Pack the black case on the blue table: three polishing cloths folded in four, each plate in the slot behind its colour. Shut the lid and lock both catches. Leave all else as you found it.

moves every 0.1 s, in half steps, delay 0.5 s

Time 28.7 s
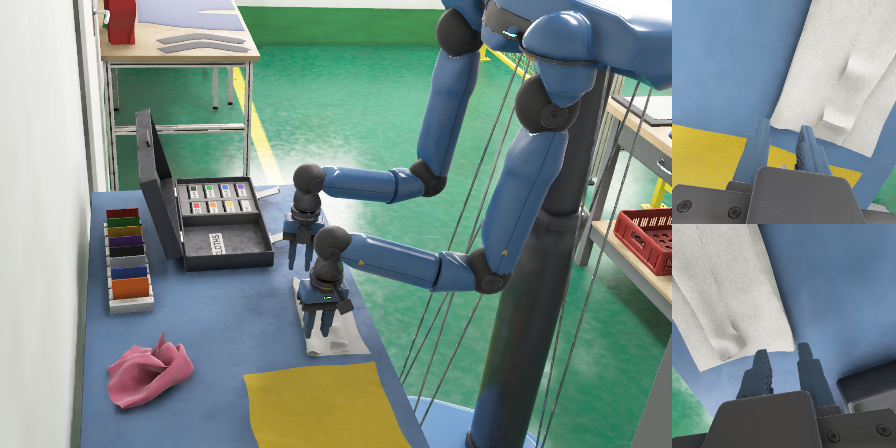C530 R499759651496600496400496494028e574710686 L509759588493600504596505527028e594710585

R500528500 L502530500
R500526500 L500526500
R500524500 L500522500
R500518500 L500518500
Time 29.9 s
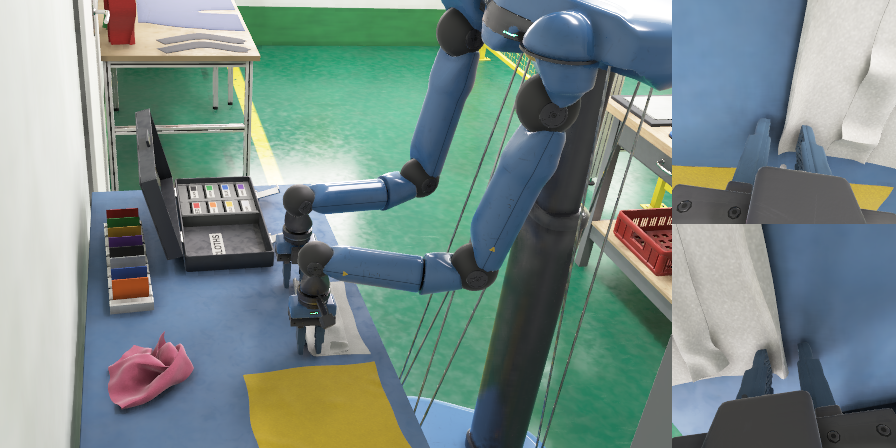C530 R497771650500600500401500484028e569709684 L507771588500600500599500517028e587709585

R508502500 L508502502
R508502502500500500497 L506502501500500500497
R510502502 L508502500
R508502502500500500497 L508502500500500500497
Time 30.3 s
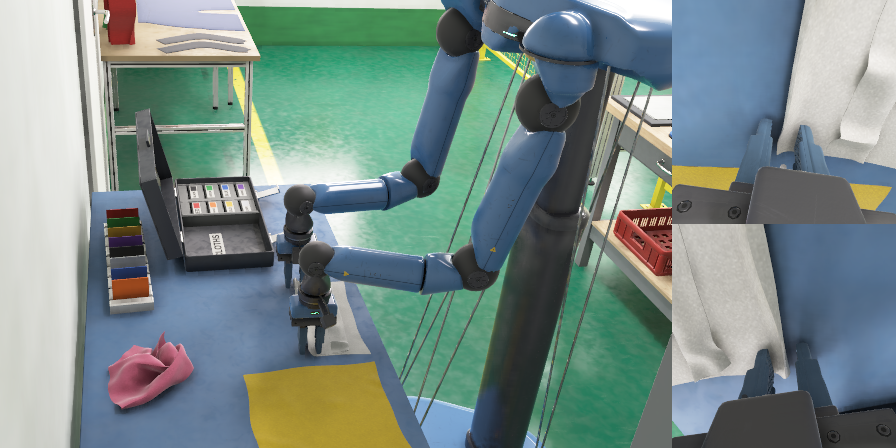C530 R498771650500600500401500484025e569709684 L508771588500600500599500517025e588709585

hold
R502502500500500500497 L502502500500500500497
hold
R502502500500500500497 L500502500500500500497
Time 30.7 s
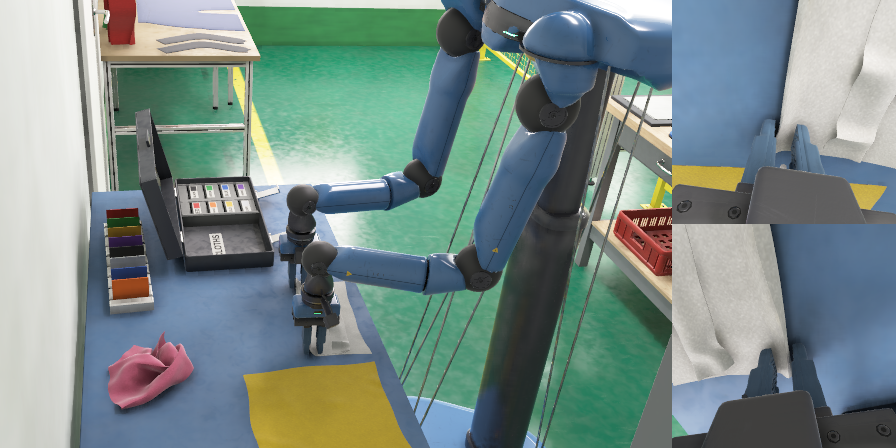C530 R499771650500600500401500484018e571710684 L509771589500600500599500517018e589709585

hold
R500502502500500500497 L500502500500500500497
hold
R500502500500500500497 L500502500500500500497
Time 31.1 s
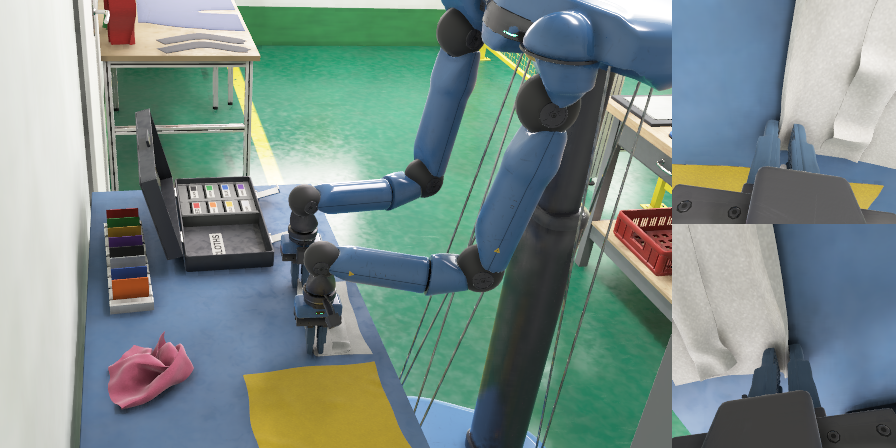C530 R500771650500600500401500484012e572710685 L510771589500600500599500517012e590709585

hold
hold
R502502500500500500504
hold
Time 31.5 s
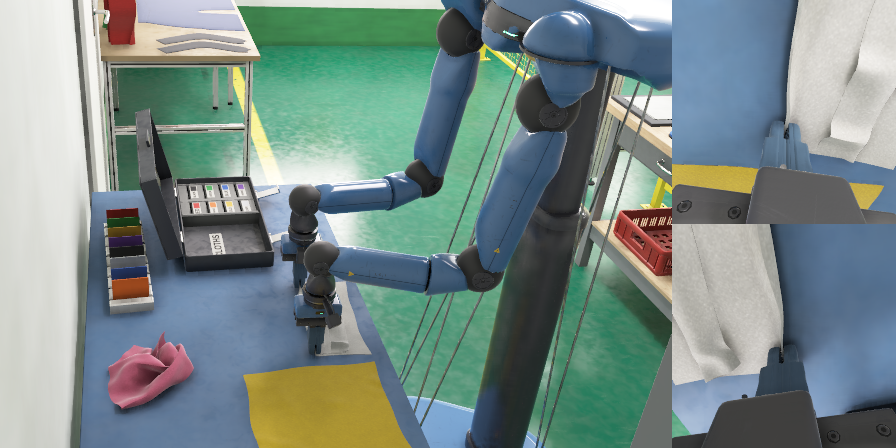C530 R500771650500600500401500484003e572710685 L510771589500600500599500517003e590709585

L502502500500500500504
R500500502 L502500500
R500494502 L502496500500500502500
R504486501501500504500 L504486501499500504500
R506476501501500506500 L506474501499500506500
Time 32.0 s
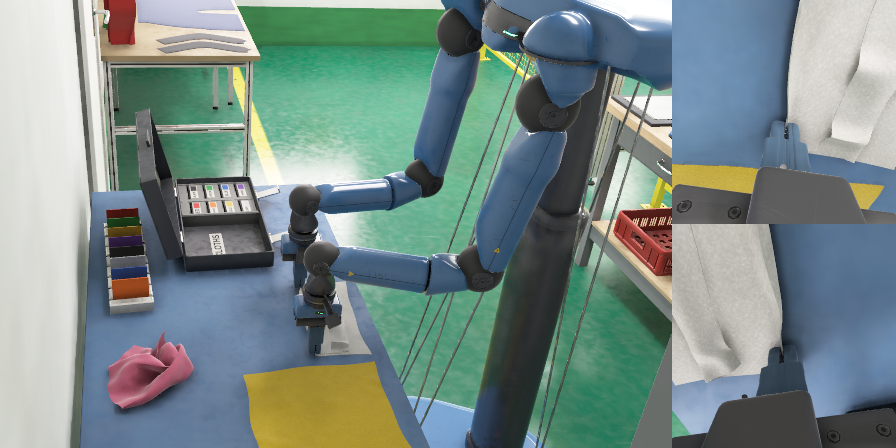C530 R500771650500600500401500484002e572710685 L510771589500600500599500517002e590709585

R508464502498500508500 L506464501498500508500
R508460502498500510500 L508460502500500510500
R504474501 L504474501
hold
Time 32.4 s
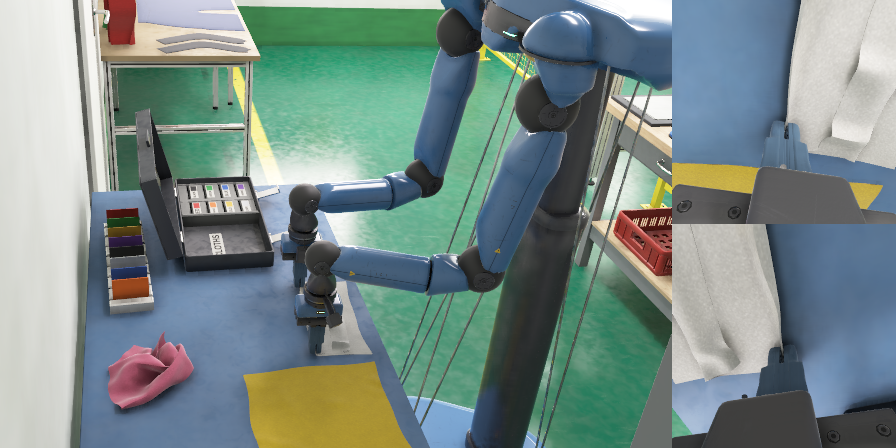C530 R500770650499600500401499484002e572710685 L510770589499600500599501517002e591709585

hold
hold
hold
hold
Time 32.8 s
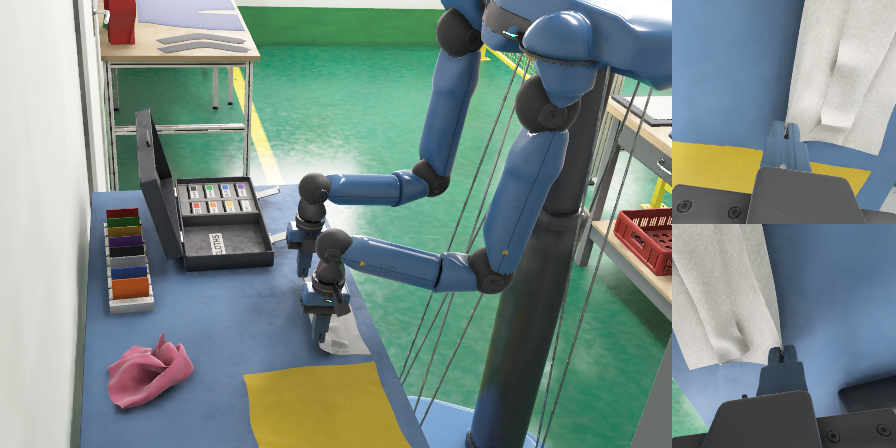C530 R502763651493600499402493484002e576710687 L512763589492600499598508517002e596710585

L502498500
hold
L502500500
hold
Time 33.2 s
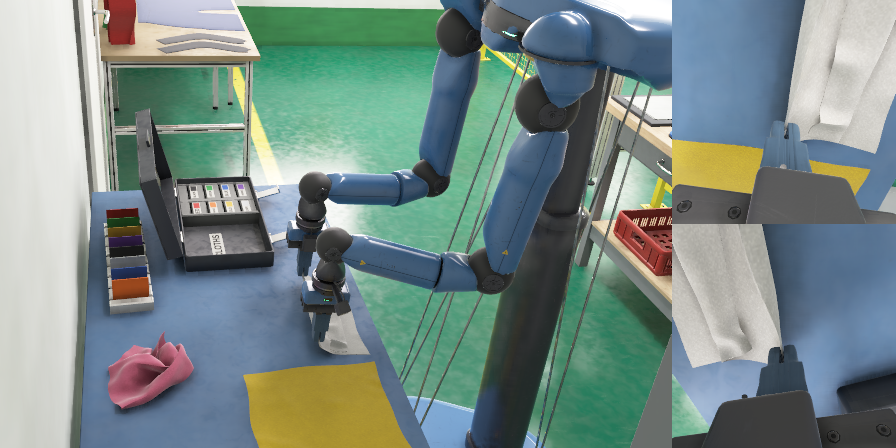C530 R501763651493600499402493484002e577710687 L511763589492600499598508517002e596710585

hold
hold
R504482501499500506500 L500482502499502506500
R506462501497502512500 L500462502498502510500
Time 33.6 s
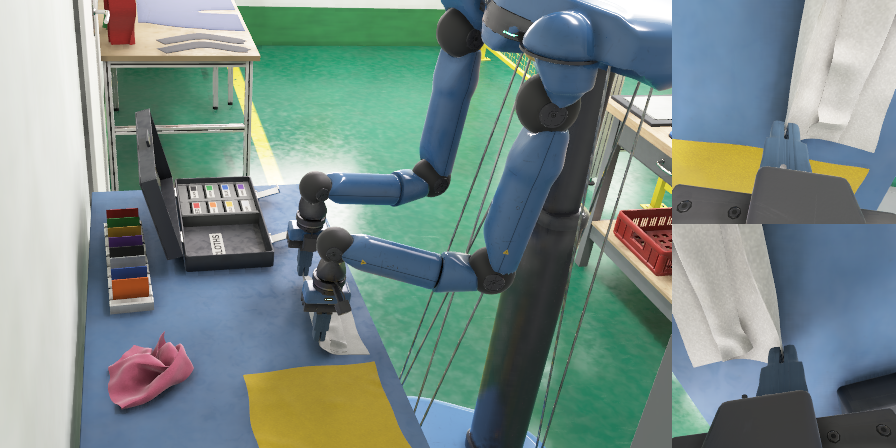C530 R501763651493600499402493484002e577710687 L512762589492600499598508517002e596710585

R508444502498504516500 L500444500496504516500
R510432502498504518500 L500432500497504520500
R510428502497504520500 L500428500497504520500
R510430502497506520500 L496430501498506518500
R505442507498514516500 L476442505499514514500
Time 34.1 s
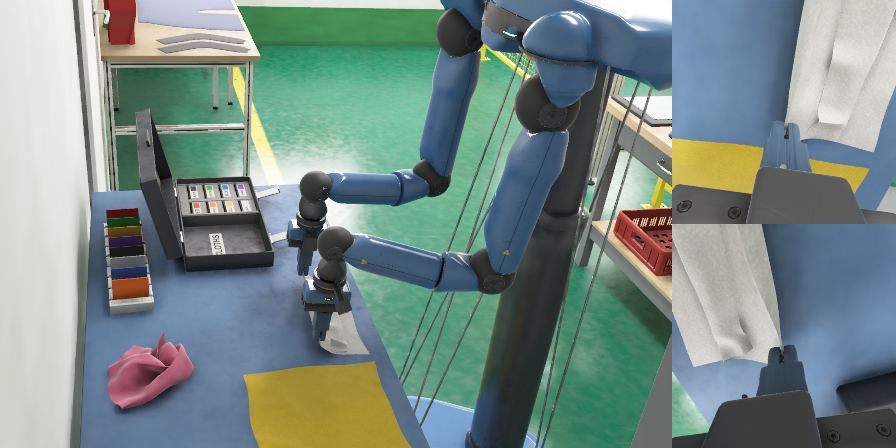C530 R502761651491600499402491484002e578710688 L512761589491600499598509516002e597710585

R499454512500520510500 L455452508497520512500
R495462513500522508500 L446460510498522510500
R495466511500524508500 L446466512500524508500
R498478510501524504500 L446478512501526506500
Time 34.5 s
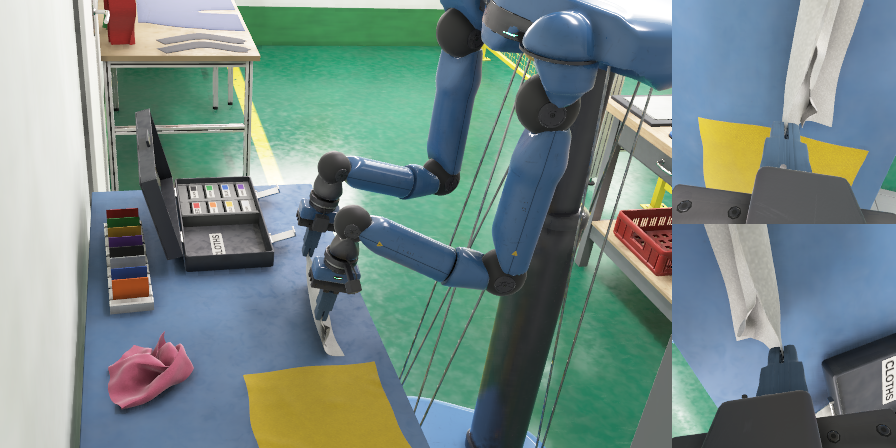C530 R503747651477597497403477487002e584710691 L512747589477597497596523513002e602710585

R501492506502526502500 L444492512502526502500
R499500506500526500500 L444498514500524500500
R497500505500524500500 L443498516500524500500
R495500503500526500500 L445500518500526502500
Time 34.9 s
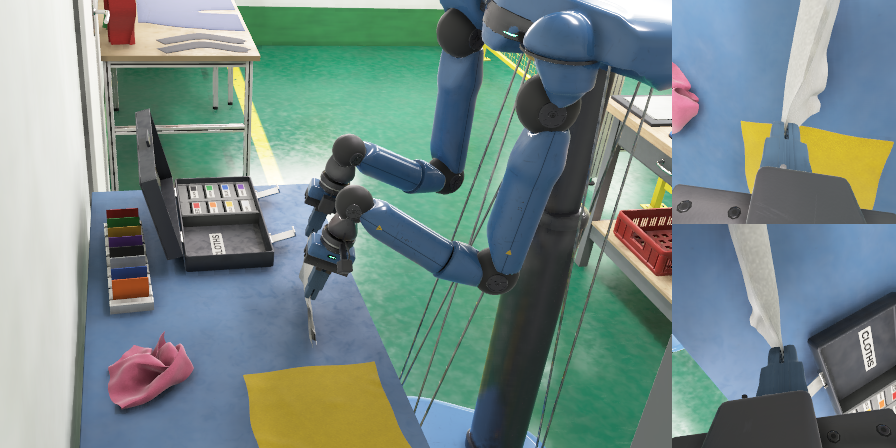C530 R504735653468595500405468500002e586710692 L504735591468595500595532500002e596710585

R496500501500526500500 L445500518500526502500
R498500502500526500500 L446498520500526500500
R496500499500524500500 L446496520500524500500
R496500499500524500500 L446498520500524500500
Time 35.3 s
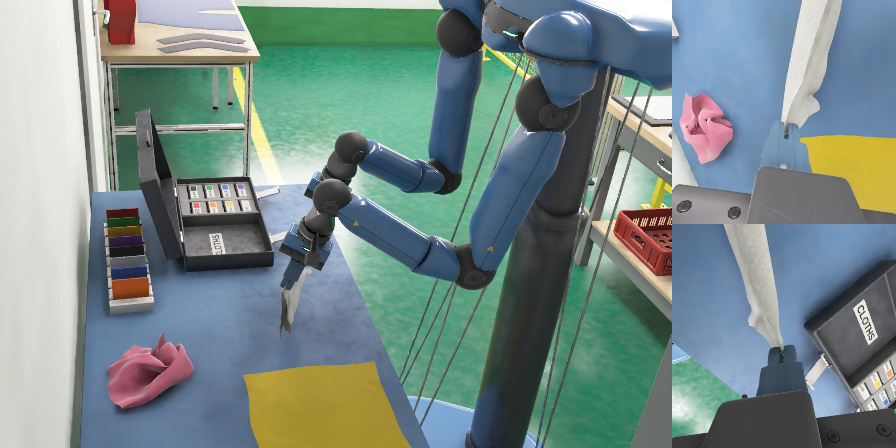C530 R504733655466594507408465519002e584710691 L491733594466594507592534482002e585708586

R494498499500524500500 L450500523502524500500
R495498497500520500500 L459498519502520502500
R498500498500516500500 L470498514500516502500
R500500498 L484498509
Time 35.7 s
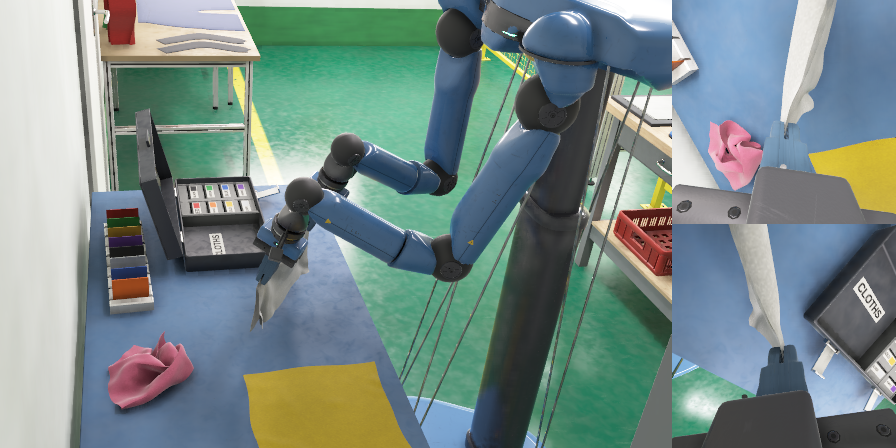C530 R503733655468594514414465537002e581710689 L479733598468594513587534463002e573704586

L497498503500502500500
hold
hold
hold
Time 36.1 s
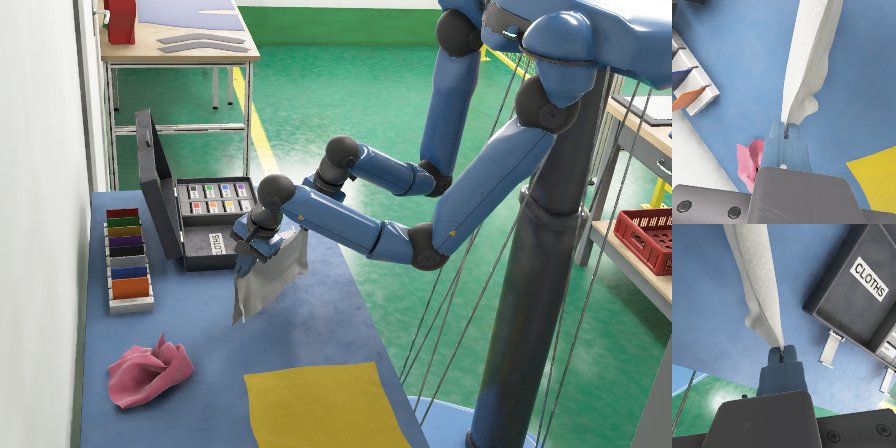C530 R501733655471594519421465551002e577710687 L468733603471594519579535449002e562699587

hold
hold
hold
hold
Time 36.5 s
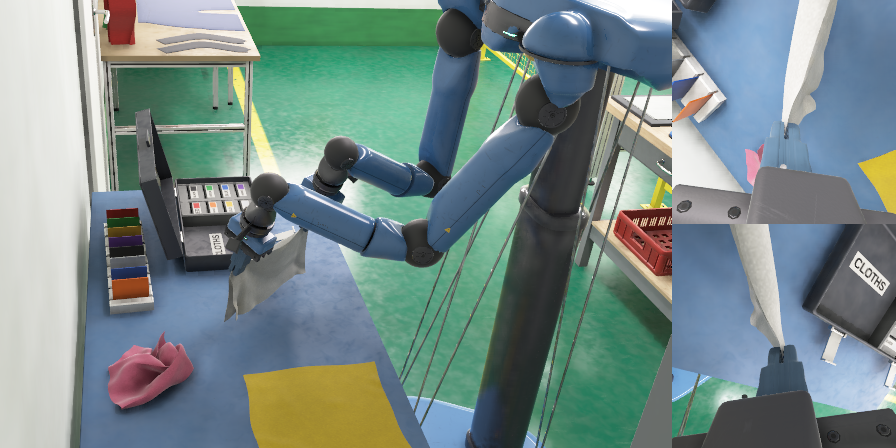C530 R501733655472594520423465554002e577710686 L466732604472594520577535446002e559698587

hold
hold
hold
hold
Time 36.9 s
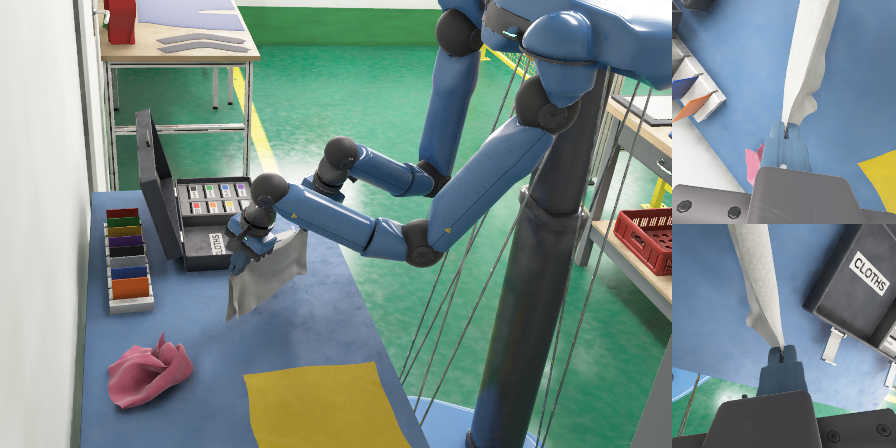C530 R501733655472594520423465554002e577710686 L466733604472594520577534446002e559698587

hold
hold
hold
R502500498 L500500498
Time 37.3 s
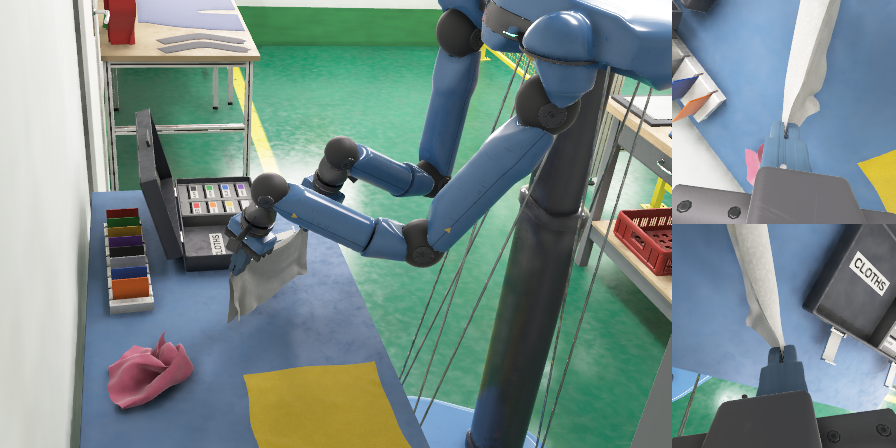C530 R501733655472594520423465554002e577710686 L466732604472594520577535446002e559698587

R510500492 L510500492
R520502486500500502500 L522502485502502500500
R532502479499500506500 L534504477505502503500
R542504471501500506500 L541504473507502504500
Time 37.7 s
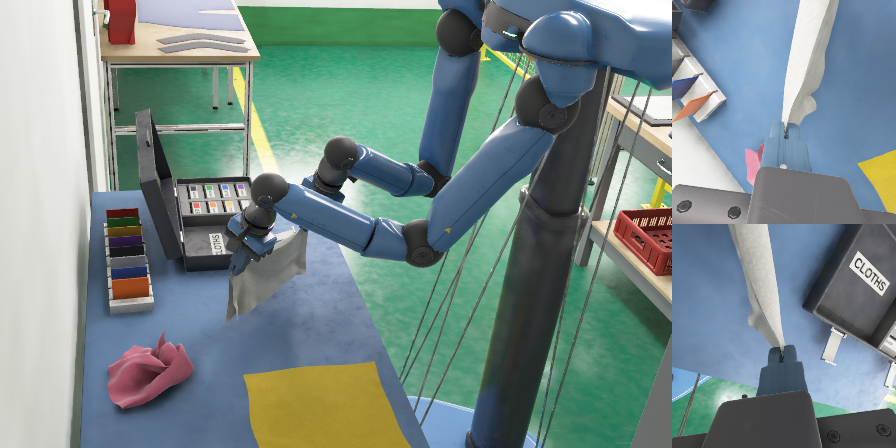C530 R501733655472594520423465554002e577710686 L466732604472594520577534446002e559698587

R546504470501498506500 L544504471506502501500
R544504469499498506500 L544504471506502501500
R542506471499498506500 L544506471506502501500
R542506471501498506500 L542506471506502501500
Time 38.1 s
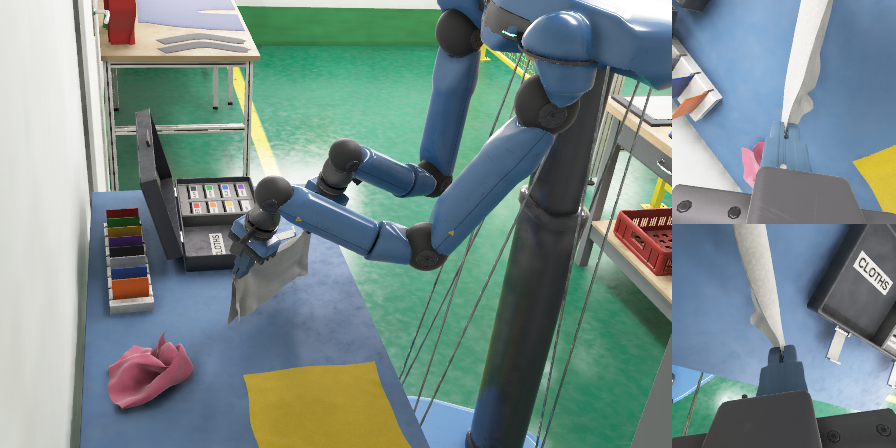C530 R504733653471593520424464554002e578710687 L469733602471593521576536446002e562699586

R544506469501498506500 L542506471506502501500
R544506471499500506500 L544504469505502503500
R544504471499500504500 L544504469505500503500
R539506472499498504500 L539508472506500501500
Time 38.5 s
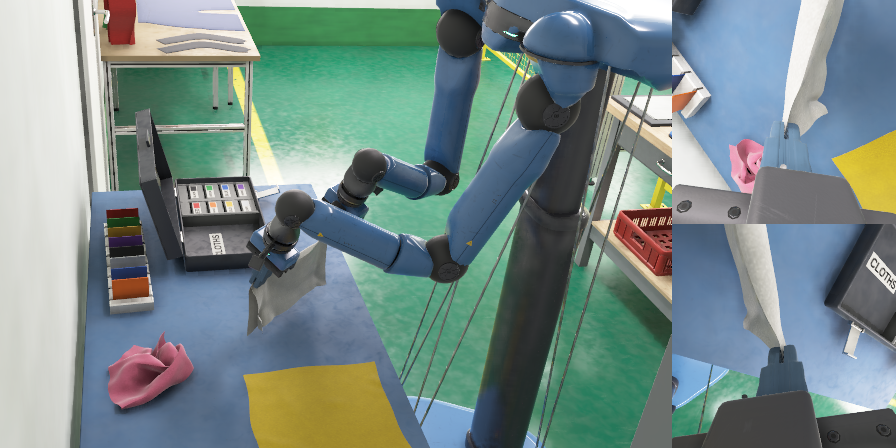C530 R514734646465592520425460553002e582710690 L478734595470592526575540447002e571704583

R525520481498500500500 L527520482500502498500
R508532494496500491500 L510532494494500492500
R488532509493500484500 L486534509487498487500
R471528520490502481500 L469528520483498484500
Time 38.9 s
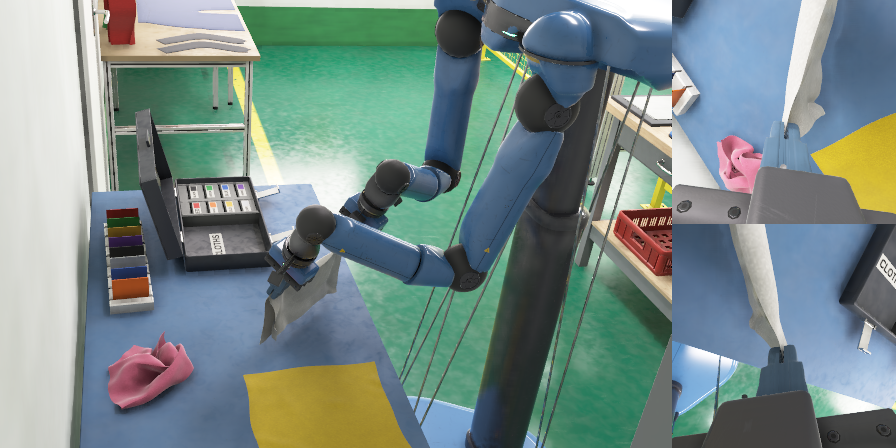C530 R525736638460590520427456552002e583710693 L489735587468590531573544448002e583708581

R466528525490502479500 L466526525485498484500
R468530525492502482500 L468528525487500487500
R468530521493502484500 L468532521486500489500
R469532520493500486500 L468532521486498491500
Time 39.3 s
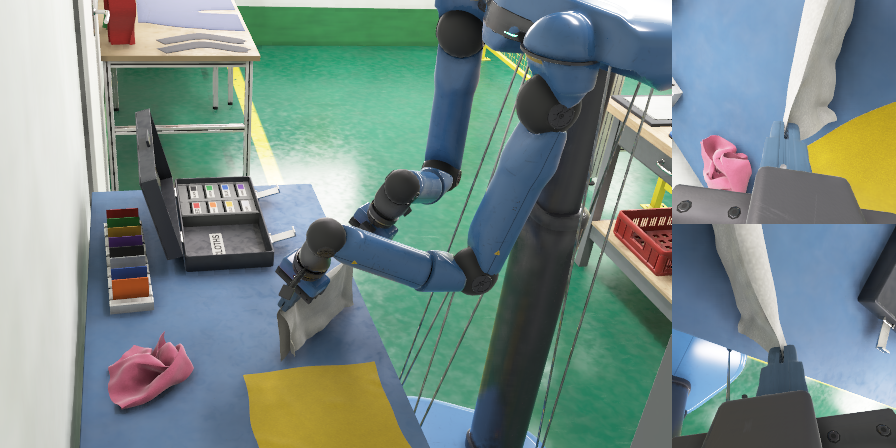C530 R528740636463591518425460552002e583710694 L493740585471591529575540447002e586708581

R470532522495500487500 L470532522488498491500
R470532524495500487500 L470534522488500491500
R468534523495500487500 L468534521490500491500
R468536521494500488500 L468534521492500492500
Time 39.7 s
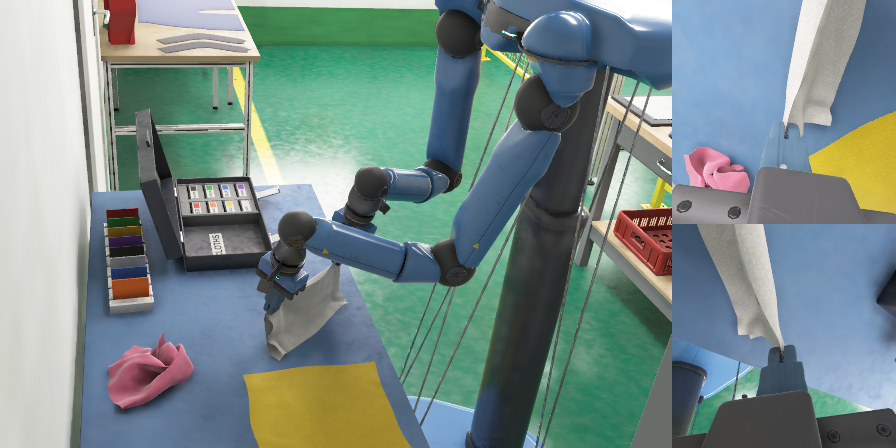C530 R521747641478597512421475556002e584710693 L485747590482597518579525444002e575705583

R471536520496500491500 L468534521494500492500
R470536522495500493500 L469534520494500492500
R470534522495502495500 L471534520494500492500
R471534520495502495500 L470534522495500495500
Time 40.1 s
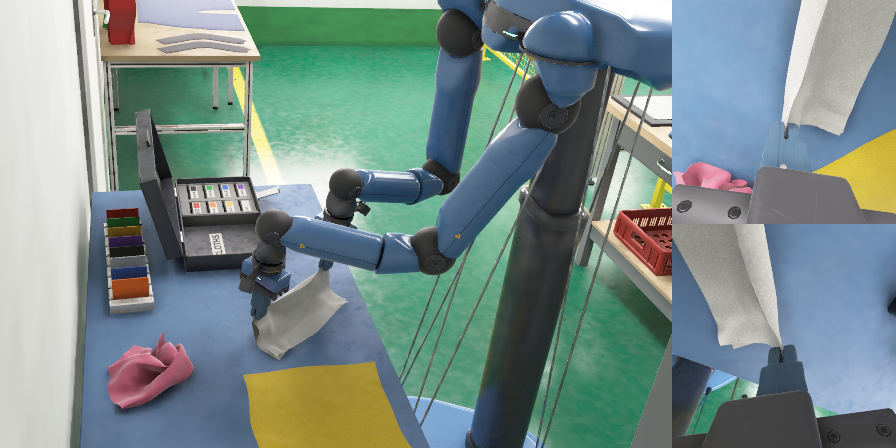C530 R514755646489599507419487557002e583710691 L478755595490599508581513443002e565701586

R476528517495500495500 L476528517497500495500
R483520512497500495500 L483520512497500497500
R492510508 L492510506
R500502502
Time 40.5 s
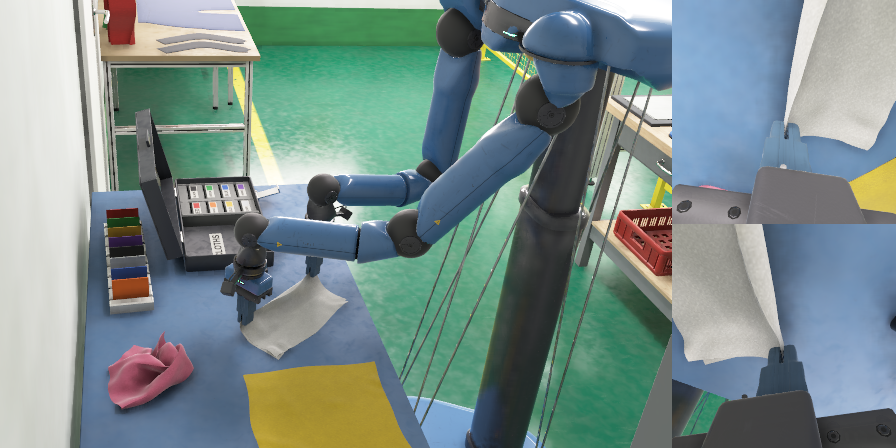C530 R507763651496600503418495558002e579710688 L471763600496600503582505442002e553694589

hold
hold
hold
hold
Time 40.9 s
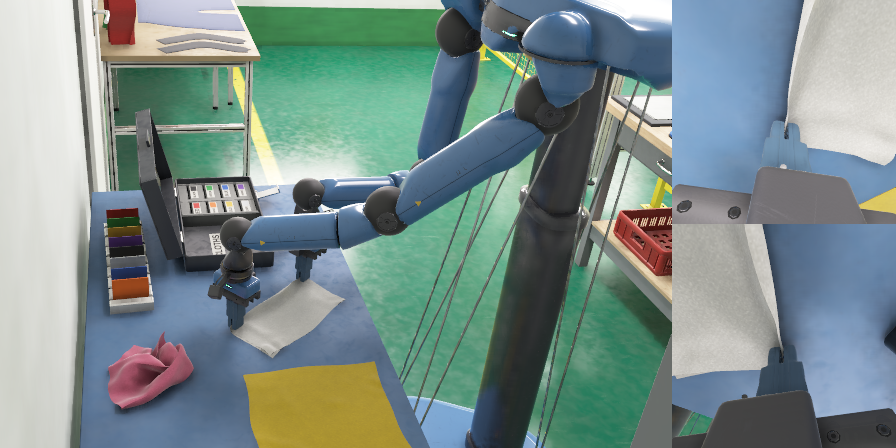C530 R502769654500600500419500558002e575710687 L466769603500600500582500442002e542684593

L498500500
hold
hold
hold
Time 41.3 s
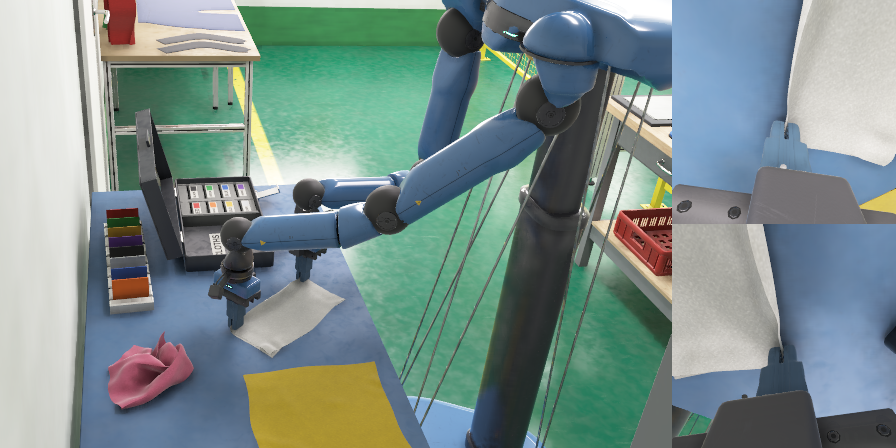C530 R502769654500600501419500558002e575710687 L466769603499600500582501442002e541684593

R500500500500500500532 L500500500500500500532
hold
hold
hold
R500498500
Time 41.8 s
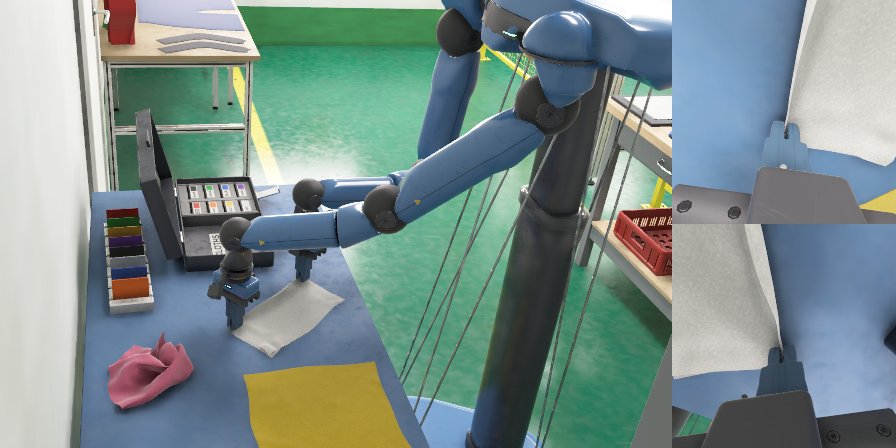C530 R502769654500600501419500558002e575710687 L466769603499600500582501442002e541683593

hold
R495494503502500502500 L497494503502500502500
R488486509505500507500 L488486509505500505500
R488472509505500507500 L488472509506500508500
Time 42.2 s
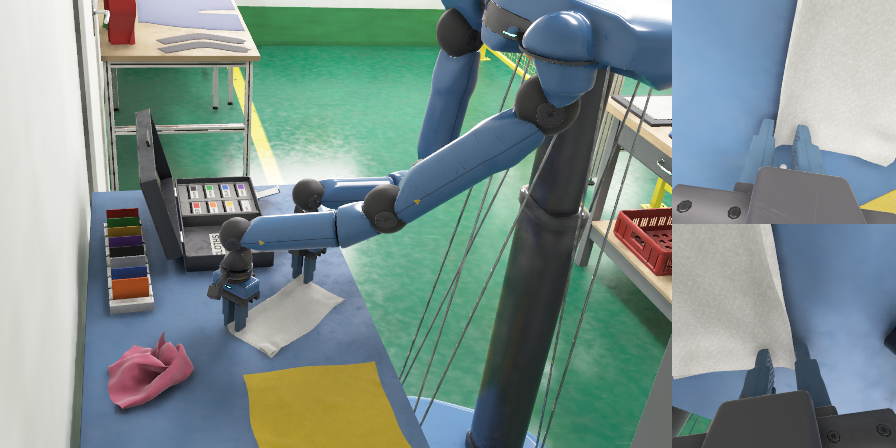C530 R502769654500600501419500558031e575710687 L466769603499600500582501442028e541683593

R500454502 L498452502
R503450495502494502500 L513450495500494500500
R498464491500484500500 L526462494500486498500
R488478489498476498500 L536480494502478498500
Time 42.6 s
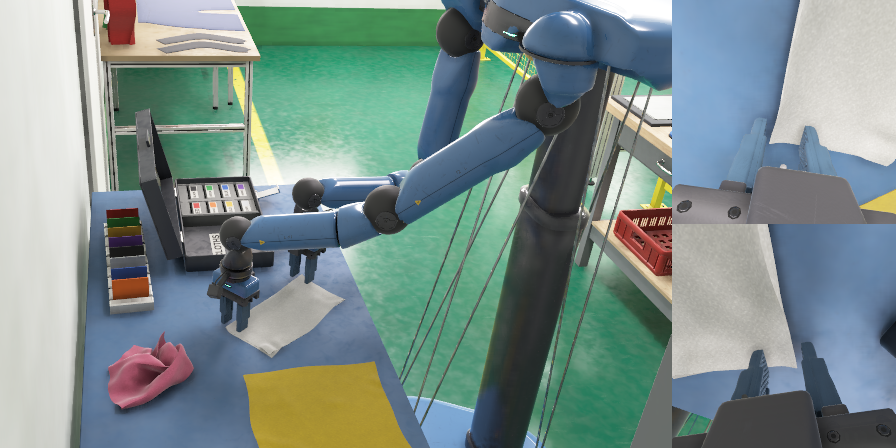C530 R501768655498600502419498558034e575710687 L465768604498600501582502442034e541683593

R482488488497472497500 L541490493503470497500
R480494487496468499500 L543494493503468497500
R480494489496466499500 L544496496503468497500
R480494489496468499500 L546496496503466497500
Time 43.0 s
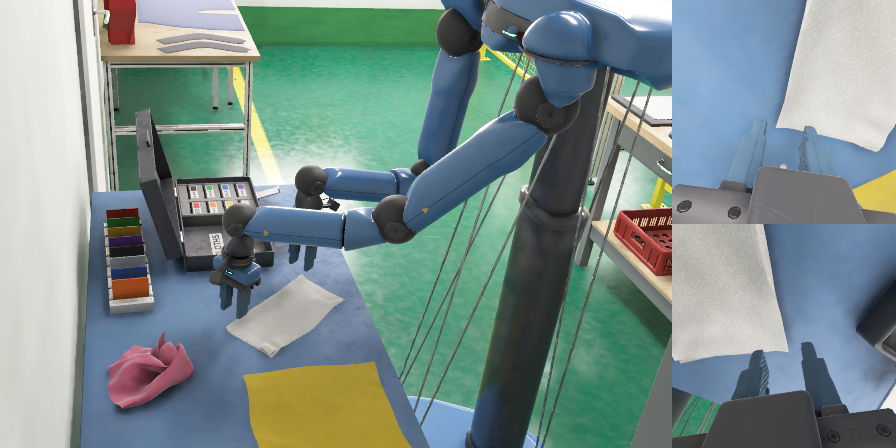C530 R500759655495600503417494555034e575710687 L466759604495600503584506445034e546688592

R480494489496468499500 L545494494503466497500
R480494489496468499500 L545494494501468496500
R480494489498468498500 L544496496501468496500
R480494487498468498500 L544496496503468497500
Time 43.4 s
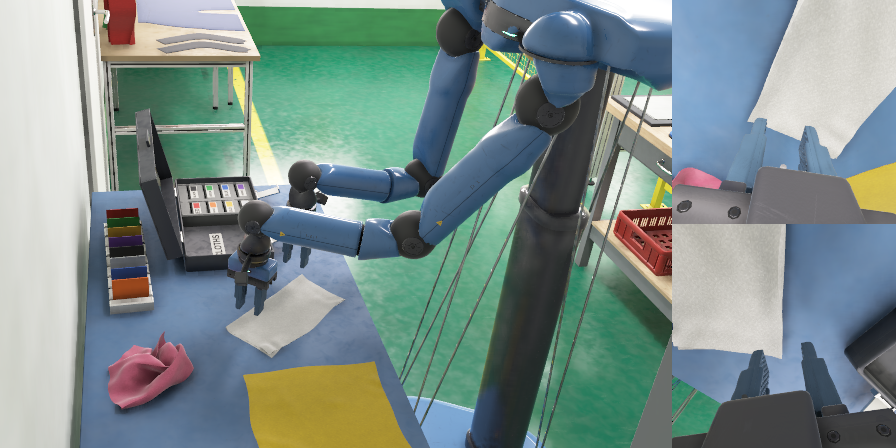C530 R496757652496600500406497535034e571710685 L475756603496600504594505465034e555695591

R482494488496468499500 L545496494503468495500
R482494488496468499500 L540496497503468497500
R487498485498466500500 L534498504502468498500
R490500479498466500500 L528502511502468498500
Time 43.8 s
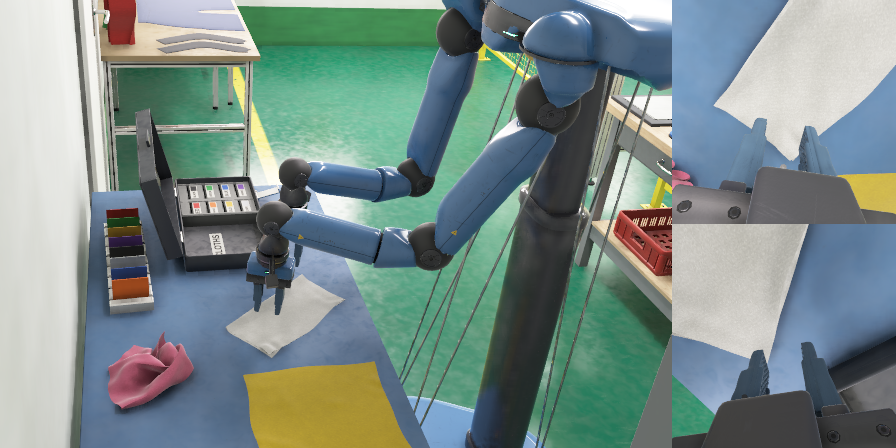C530 R491755650499600496400499507034e565709682 L486755601497600505600503494034e567702589

R494504474498468500500 L521504515500468498500
R496504472498468500500 L516506518500468500500
R498504473500468500500 L516506518502466500500
R496504472500468500500 L518504519502466500500
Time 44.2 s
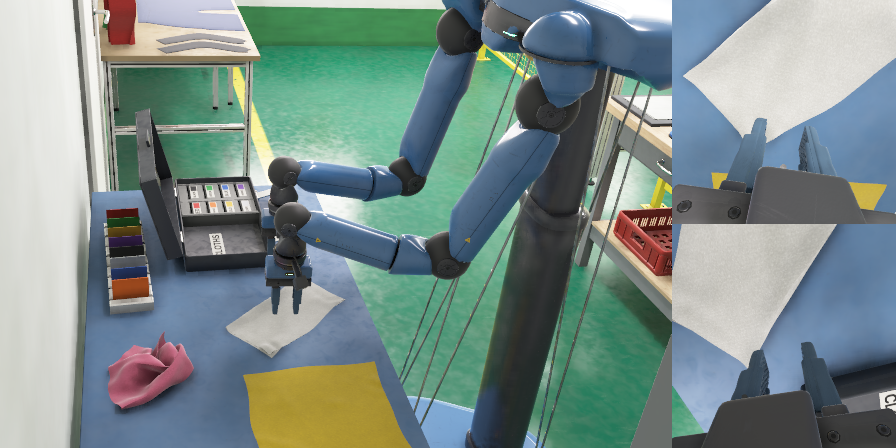C530 R487754647501600494401500485034e561708681 L494754601498600507599501516034e573705588

R496504472498468500500 L518504519500468500500
R496506472498466500500 L516504518500468500500
R496506474500466500500 L516506518502468500500
R496504474500468500500 L516506518502468500500
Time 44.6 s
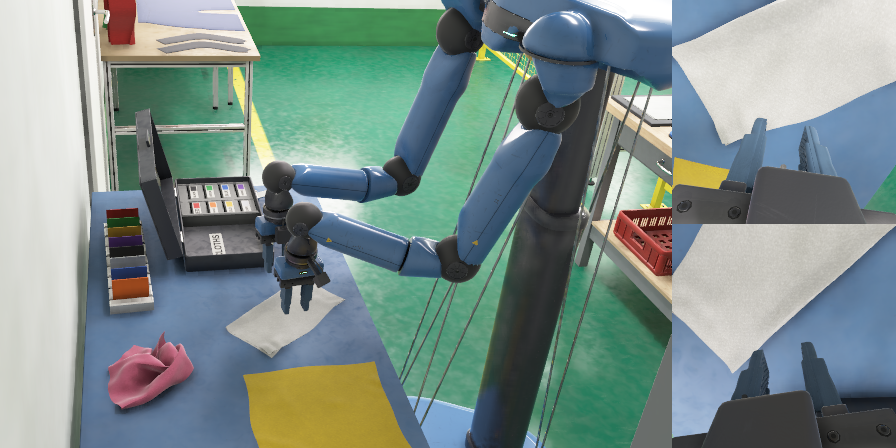C530 R486755641503600493408500460034e557706679 L498755604496600507591501541034e579706588

R496504472500468500500 L516506518500468500500
R498504475498472500500 L517506516500470500500
R498504481498476500500 L514504511502476500500
R498500489500484500500 L508500508502486500500
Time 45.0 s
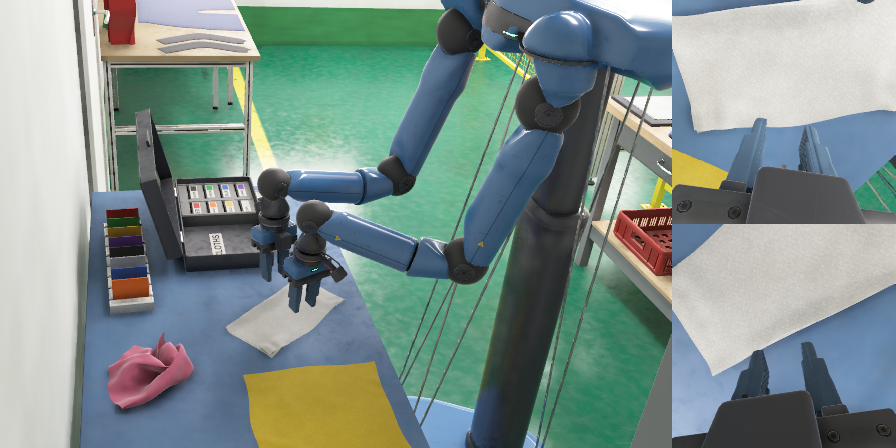C530 R485757635505600494422500437034e554705675 L502756608494600506578501563034e583707589

R499500496 L503500505500494500500
hold
hold
hold
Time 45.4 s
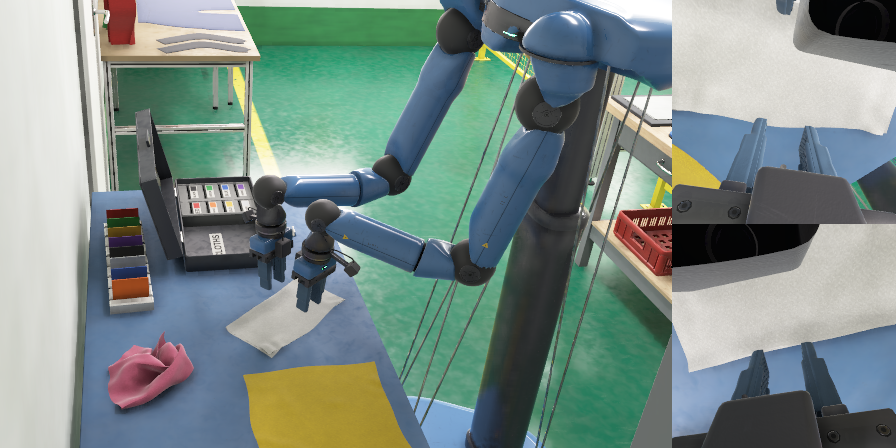C530 R485758630507600495438500421034e550703672 L506758612493600505561500579034e587708589

R500514498502506502500 L497512493498506498500
R501528496505510505500 L495528487495510495500
R501538496503506505500 L496538491497506495500
R500540498 L497540497
R500536502 L500536500
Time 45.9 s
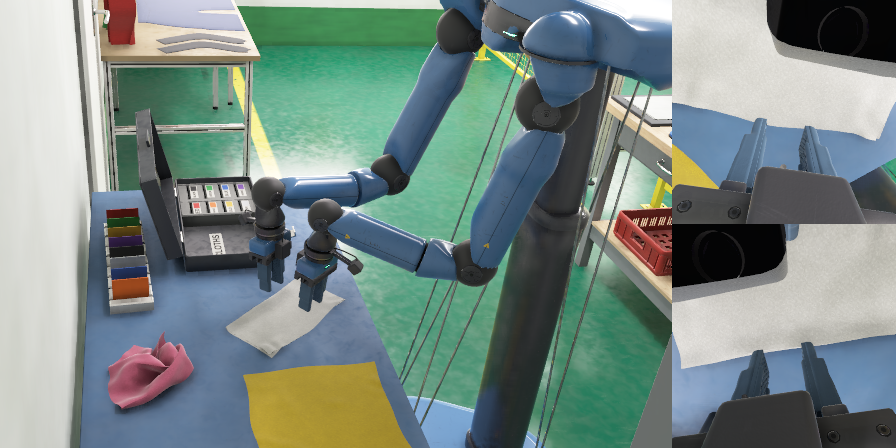C530 R484758629507600496442500418034e549702671 L507758613492600505557500582034e588709589

R500530502 L500530500
R500522500 L502522500
R502516500 L500514500
R500508500 L500508500
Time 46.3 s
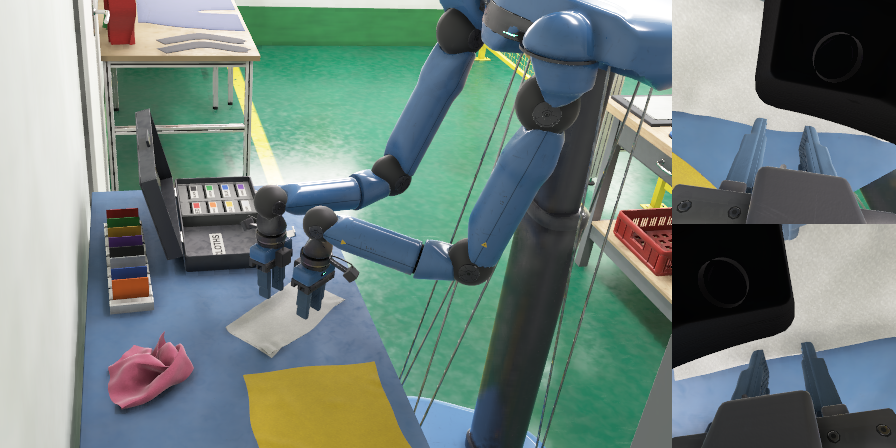C530 R484763628504600497439500421034e550703671 L506763611495600503561500579034e586708589

L500502500
hold
hold
R500504500500500500496 L500502500500500500496
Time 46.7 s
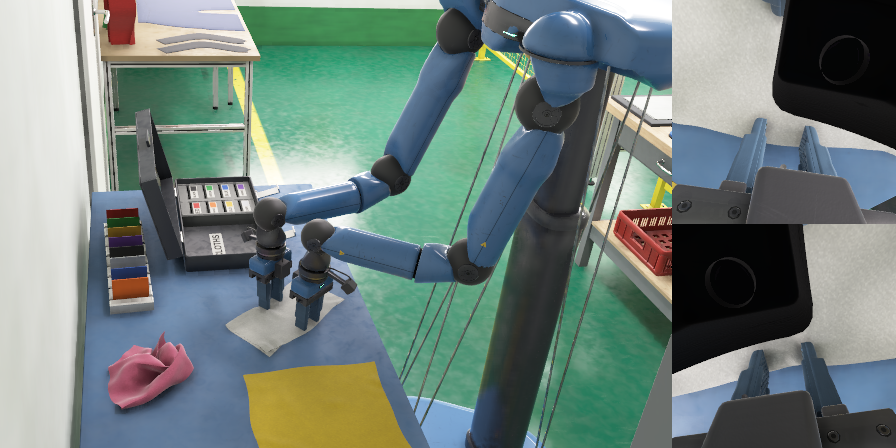C530 R484770628504600497439500421034e550703671 L506770611496600503561500579034e586708589

hold
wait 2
R502504500500500498496 L500502500500500500496
hold
R502504500500500498496 L500502500500500500496
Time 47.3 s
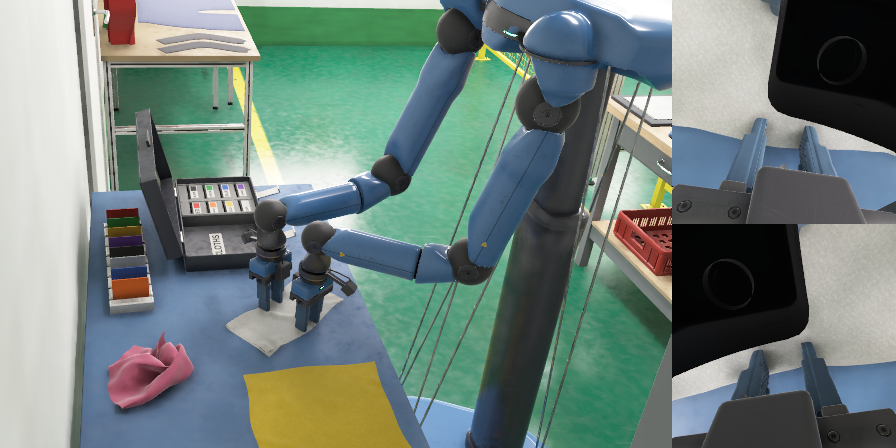C530 R484771628504600497439500421034e550703671 L506771611495600503561500579034e586708589

hold
R502504500500500500496 L500502498500500500496
hold
R502504502500500498496 L500502500500500500496
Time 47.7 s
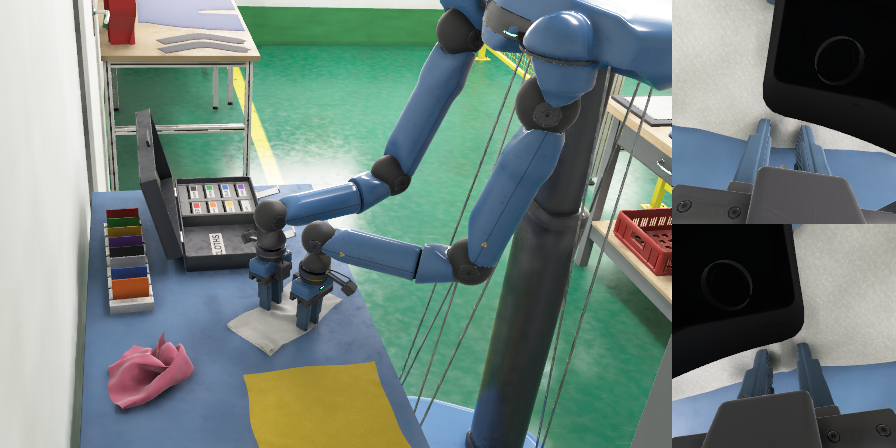C530 R484771628504600497439500421026e550703671 L506771611495600503561500579026e586708589

hold
R502504502500500498496 L500502500500500498496
hold
R502504502500500500497 L500502500500500500497
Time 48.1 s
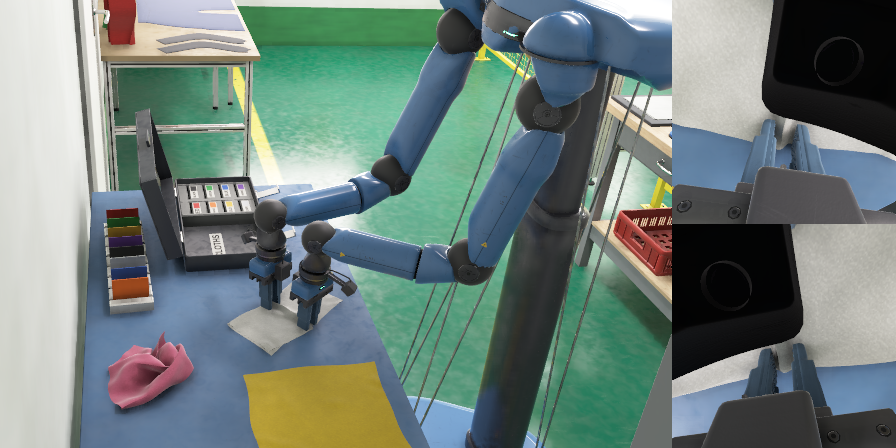C530 R484771628503600497439500421019e550703671 L506771611495600503561501579019e586708589

hold
L502504500500500500497
hold
R500504500500500498497
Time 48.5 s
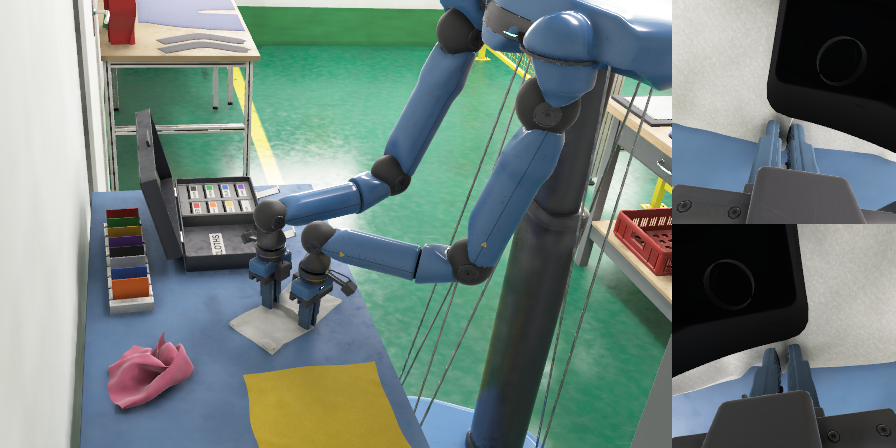C530 R484771628504600497439500421011e550702670 L506771611496600503561500579011e586708589

R500504500500500498506
R500504502500500500497
hold
R500502500500500500497
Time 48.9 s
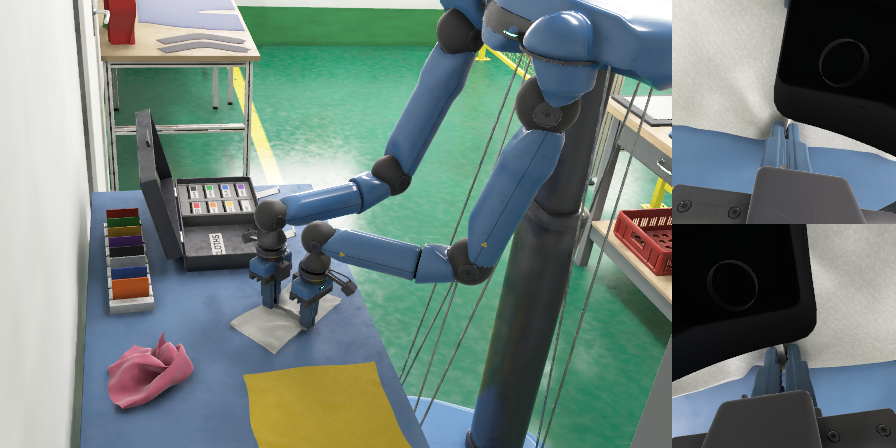C530 R484771628504600497439500421009e550703671 L505771611495600503561500579002e586708589

hold
hold
hold
hold
